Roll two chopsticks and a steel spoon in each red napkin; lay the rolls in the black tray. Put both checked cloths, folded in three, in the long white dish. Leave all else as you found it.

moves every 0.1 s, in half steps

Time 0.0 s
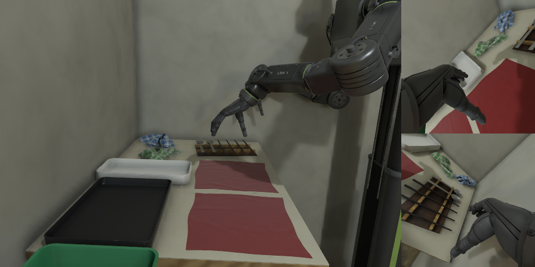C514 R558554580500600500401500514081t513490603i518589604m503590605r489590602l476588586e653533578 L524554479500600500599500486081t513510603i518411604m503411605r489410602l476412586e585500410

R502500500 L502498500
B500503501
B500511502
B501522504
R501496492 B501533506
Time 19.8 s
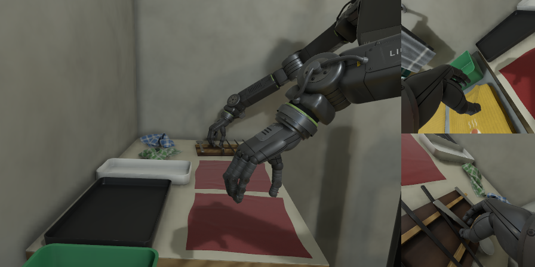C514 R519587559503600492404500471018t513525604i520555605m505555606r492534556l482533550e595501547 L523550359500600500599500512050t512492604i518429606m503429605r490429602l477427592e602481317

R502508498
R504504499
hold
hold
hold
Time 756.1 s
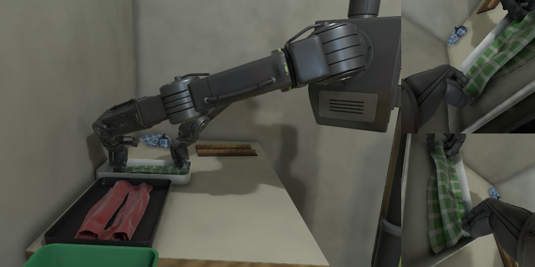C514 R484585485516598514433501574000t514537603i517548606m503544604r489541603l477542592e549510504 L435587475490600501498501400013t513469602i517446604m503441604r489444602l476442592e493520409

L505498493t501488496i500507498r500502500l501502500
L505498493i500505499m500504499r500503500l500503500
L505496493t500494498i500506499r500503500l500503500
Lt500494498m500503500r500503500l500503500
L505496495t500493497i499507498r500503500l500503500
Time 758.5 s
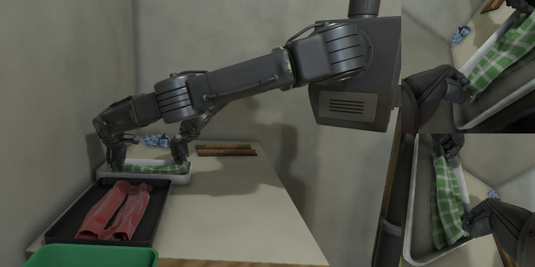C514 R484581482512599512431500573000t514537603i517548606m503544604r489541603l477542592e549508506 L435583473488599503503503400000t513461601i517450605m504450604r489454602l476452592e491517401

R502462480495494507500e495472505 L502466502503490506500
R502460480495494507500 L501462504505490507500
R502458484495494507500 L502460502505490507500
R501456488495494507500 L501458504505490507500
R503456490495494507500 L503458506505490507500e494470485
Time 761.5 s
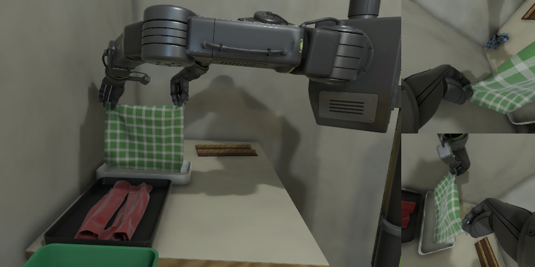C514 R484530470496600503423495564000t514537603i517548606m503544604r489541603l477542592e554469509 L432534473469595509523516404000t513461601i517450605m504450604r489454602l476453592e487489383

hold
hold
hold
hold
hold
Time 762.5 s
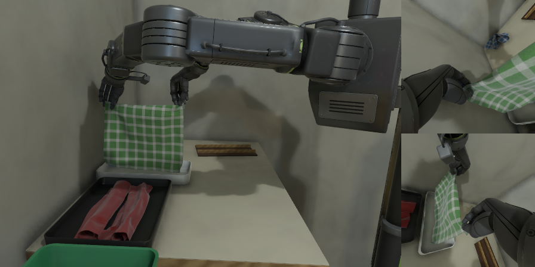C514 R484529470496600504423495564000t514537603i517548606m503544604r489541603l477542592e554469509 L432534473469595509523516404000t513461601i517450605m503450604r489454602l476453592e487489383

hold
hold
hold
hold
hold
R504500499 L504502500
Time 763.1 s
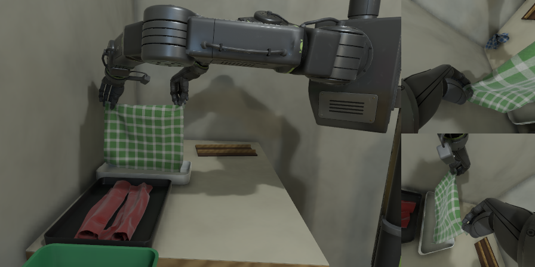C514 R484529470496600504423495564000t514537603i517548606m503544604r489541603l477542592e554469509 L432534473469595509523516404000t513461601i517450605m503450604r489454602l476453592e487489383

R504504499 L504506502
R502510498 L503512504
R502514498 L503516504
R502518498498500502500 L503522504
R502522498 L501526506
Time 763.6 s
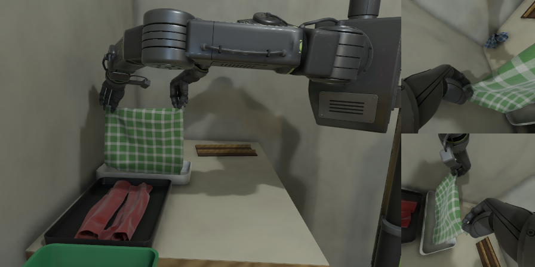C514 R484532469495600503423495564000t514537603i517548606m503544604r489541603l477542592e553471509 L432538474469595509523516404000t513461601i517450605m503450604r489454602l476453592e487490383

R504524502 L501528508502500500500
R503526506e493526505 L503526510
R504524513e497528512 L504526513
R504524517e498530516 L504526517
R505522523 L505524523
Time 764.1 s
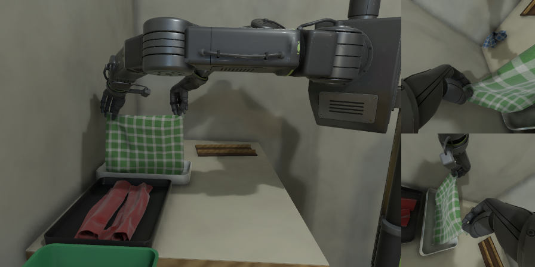C514 R484538471495600503423495564000t514537603i517548606m503544604r489541603l477542592e553475511 L432544476469595510523517404000t513461601i517450605m503450604r489454602l476453592e487493386

R505524525 L505524525
R505524525 L505524527
R505524525e503504508 L505522527
R505522523e503496504 L505522525
R503522523e502492500 L505522523
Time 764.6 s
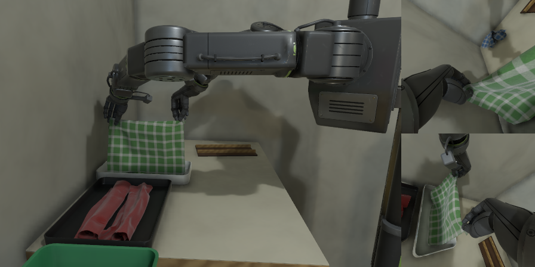C514 R484543476495600503423495564000t514537603i517548606m503544604r489541603l477542592e554477514 L432549482469595510523517404000t513461601i517450605m503450604r489454602l476453592e486496391

R504522521e502492500 L505522523
R503522523e502496502 L505522523
R505522523e502498502 L505522523
R505522523e500502502 L505522523
R506518521e500502502 L504518521
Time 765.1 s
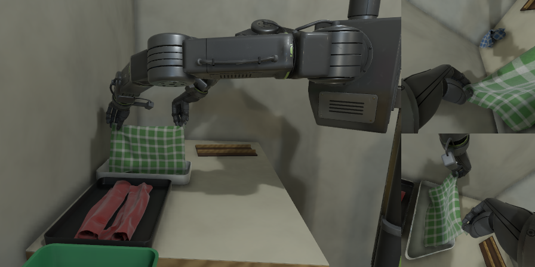C514 R484548481495600503423495564000t514537603i517548606m503544604r489541603l477542592e554476515 L432554487469595510523517404000t513461601i517450605m503450604r489454602l476453592e487499397

R504516517 L504514519
R504510513 L504512515
R503508508 L505508511
R503504506
hold
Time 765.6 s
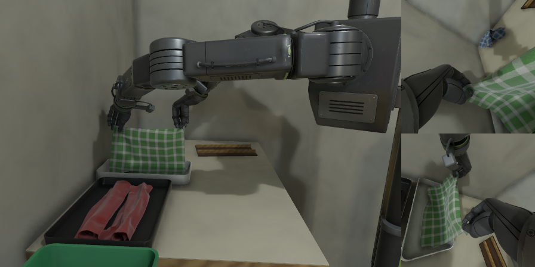C514 R484550483495600503423495564000t514537603i517548606m503544604r489541603l477542592e555476516 L432557489469595510523517404000t513461601i517450605m503450604r489454602l476453592e487501400

hold
hold
R504502499 L502502498
R504506499 L502504496
R504510497502502498500 L503510494498502500500
R505514495 L503514490
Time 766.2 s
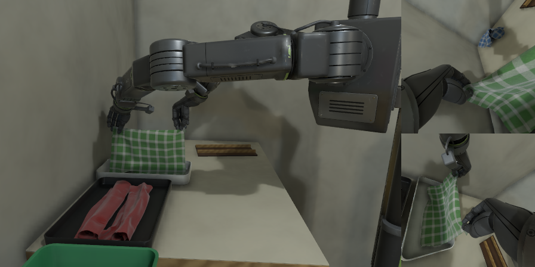C514 R484552483496600503424495565000t514537603i517548606m503544604r489541603l477542592e554477515 L432558489469595509522517404000t513461601i517450605m503450604r489454602l476453592e487501400

R503518490 L503518488
R504522486e491528495 L504522484
R504522484e490536497 L504524482
R504524482e492540499 L504524480
R502524482e492540497 L502522480
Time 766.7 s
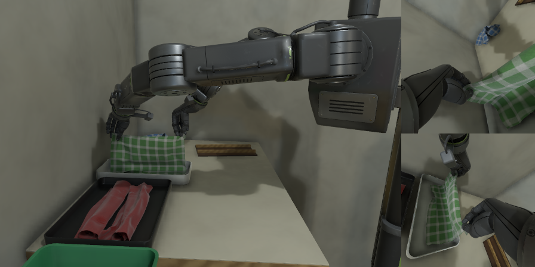C514 R484557480496600504424495565000t514537603i517548606m503544604r489541603l477542592e552482514 L432563485469595509522516404000t513461601i517450605m503450604r489454602l476453592e487504398

R502524480e491538493 L502522480
R502522480e493534493 L503522478
R504522480e493532491 L505522478
R504522482e493536493 L505520478e499508492
R504522482e493538491 L503520478
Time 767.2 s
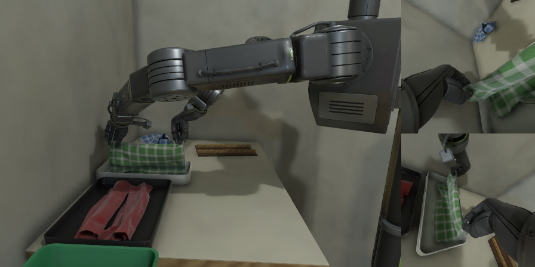C514 R484562476496600504424495565000t514537603i517548606m503544604r489541603l477542592e551489512 L432568481469595509522517404000t513461601i517450605m503450604r489454602l476453592e487506395

R502522482e495538493 L502520480
R502524482e495536489 L504522480
R502522482e497536492 L505522478
R502520482e496536487 L505522478
R504518484e499534494 L502518480
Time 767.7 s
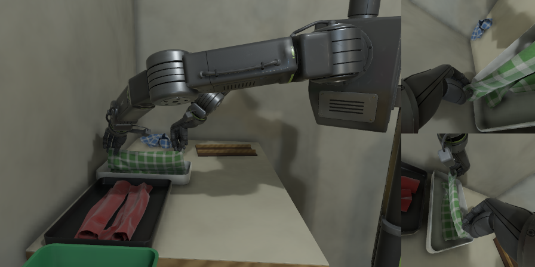C514 R484567472496600504424495565000t514537603i517548606m503544604r489541603l477542592e550497510 L431573476469595509522517404000t513461601i517450605m503450604r489454602l476453592e488507392

R504516486e499532492 L504514484
R503514488e500530496 L506512487
R503508490e502526498 L503506490
hold
L504500499
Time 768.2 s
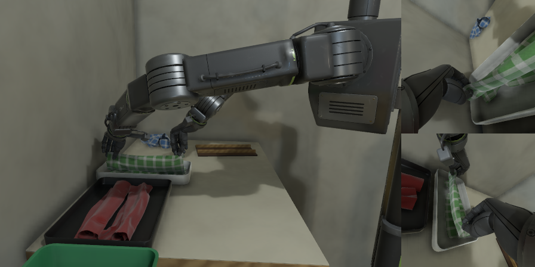C514 R484569470496600503424495565000t514537603i517548606m503544604r489541603l477542592e550503509 L431576474469595509522516404000t513461601i517450605m503450604r489454602l476453592e488509390

R502500500
hold
L504498500
R504498500
hold
R504500500500498500500 L504498499
R504502500 L504500497
R504504499 L505504495500500498500
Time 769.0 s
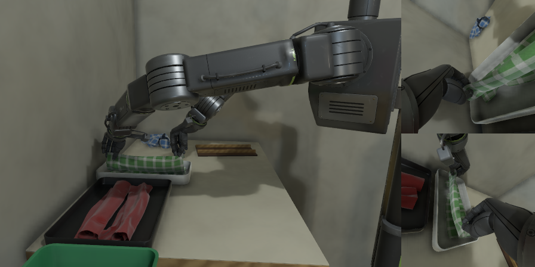C514 R484570470496600504424495564000t514537603i517548606m503544604r489541603l477542592e550503509 L431576473469595509522516404000t513461601i517450605m503450604r489454602l476453592e488509390

R504508499e502516498 L505508493499500496500
R502512498e502524496 L505512493499502496500
R504516500 L505514491497502496500
R504516502 L505516491497504496500
R503516504 L505514493497504496500t502489495
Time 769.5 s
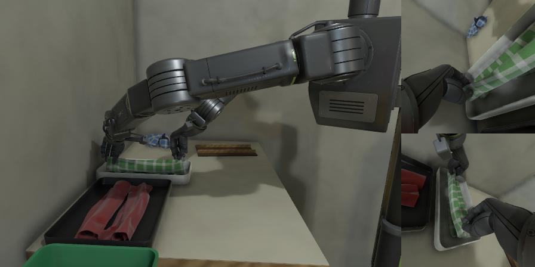C514 R484573470496600503423495564000t514537603i517548606m503544604r489541603l477542592e550506509 L432579472473596508521514403000t513461601i517450605m503450604r489454602l476453592e488511390

R503516506e504522500 L504514497497504494500
R503516510502500498500 L504512500497504496500
R502518514502502496500 L505510505497506496500i500512496
R502518518502504496500 L505508507497506496500
R504516519502506496500 L505506509499506496500r500501500
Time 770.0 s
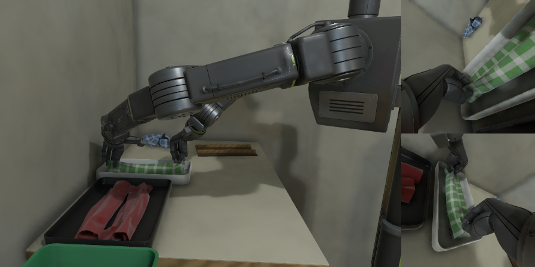C514 R484577472498600505424496565000t514537603i517548606m503544604r489541603l477542592e551510509 L432582472477597507518511402000t513461601i518450605m504450604r489454602l476453592e489514393

R504516521505506495500 L505506509499506496500
R504516521505506495500 L505506509497506496500t502488495
R504514521505504495500 L505504511497506496500
R504514521505504495500 L505504511497506496500m500503499
R504512521505504493500e497500494 L507504511497506496500
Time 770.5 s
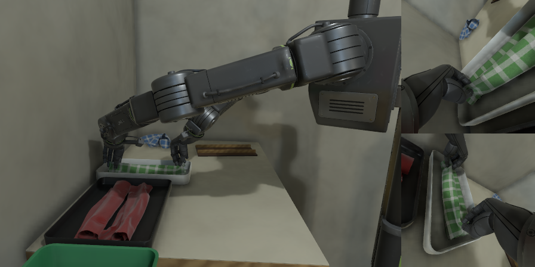C514 R484580476502600508426496568000t514537603i517548606m503544604r489541603l477542592e551512509 L432584474480598506514509401000t513460602i518450606m503450604r489455602l476453592e490517397

R504512521505506493500e497500492 L505504509495506495500
R502510520503506492500e497500492 L505504509495506495500l500501500
R502512520503504492500 L505504511495506495500r500501500
R501512522503504492500 L507504511495506495500
R504510521505504495500 L505502511
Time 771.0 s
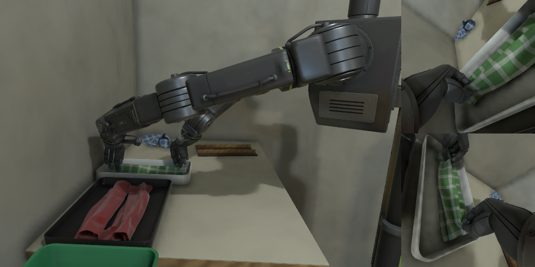C514 R484583481509599511429499570000t514537603i517548606m503544604r489541603l477542592e551512507 L433585476485599503509504401000t513460602i518450606m503450604r489455602l476454592e491518403

R504506519503504494500 L505502509496504498500
R502504514502502496500 L505500507496504498500
R503504510502502496500 L505500505
R503502506 L505498505498502500500
R503500504
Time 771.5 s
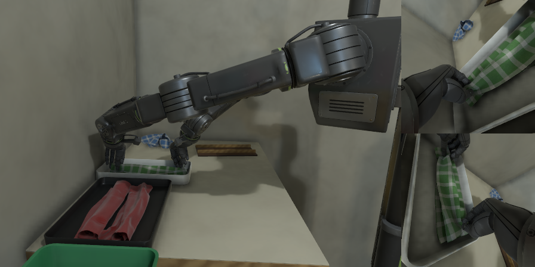C514 R484585484512599512430500571000t514537603i517548606m503544604r489541603l477542592e551513507 L433586477486599501507502400000t513460602i518450606m503450604r489456602l476454592e492519408

hold
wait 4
L504496497
hold
hold
hold
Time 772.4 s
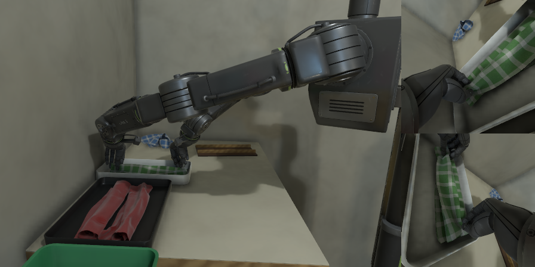C514 R484585484512598512430500572000t514537603i517548606m503544604r489541603l477542592e551513507 L433586477486599501507502400000t513460602i518450606m503450604r489456602l476454592e492519408

hold
R502498502500500498500 L506498503
R501498504502502498500e495492491 L507498505500500498500
R501498506502502496500e493490489 L507500507
R501498506504502497500e494488487 L507500507499500496500
R503496508505502495500e492490485 L507500509
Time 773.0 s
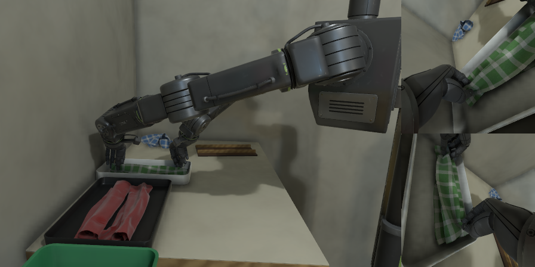C514 R484585485514598514431500572000t514537603i517548606m503544604r489541603l477542592e550511506 L433586478488599501507502400000t513460602i518450606m503450604r489456602l476454592e493519410

R503496508505504495500e494492485 L507500511499500496500
R503496508505504495500e492492483 L507502511499500496500
R501498508505504495500e494494483 L507502511
Re494496485 L507500509498500498500e529500572
R501498506502502496500 L509498505498500498500e535496579
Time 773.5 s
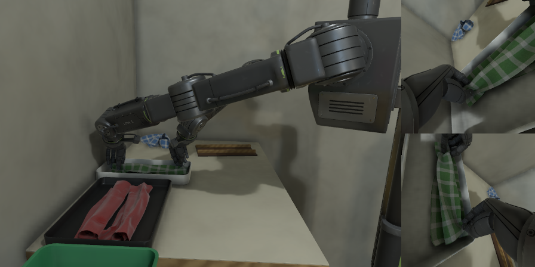C514 R484584486519597517433500574000t514537603i517548606m503544604r489541603l477542592e548509503 L433587481491600500507501400000t513460602i518450606m503450604r489456602l476454592e496520420

L514500502e528496566
Le516498536
hold
hold
hold
